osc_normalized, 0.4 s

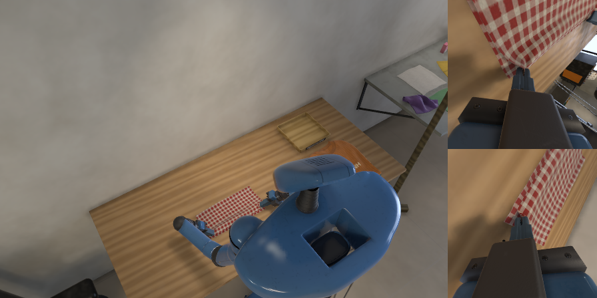R 466 -168 830, 39 57 -72, 41 59 69, 2. L 473 177 830, -27 -64 -72, -34 -64 69, 2. Base. Camera -433 598 2741, 55 -32 -77, -54 -84 -3

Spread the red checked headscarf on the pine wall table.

[-0.006, -0.001, -0.013, 0.000, 0.000, 0.000, 0.83, -0.010, 0.001, -0.018, 0.000, 0.000, 0.000, 0.83, 0.000, 0.000, 0.000]
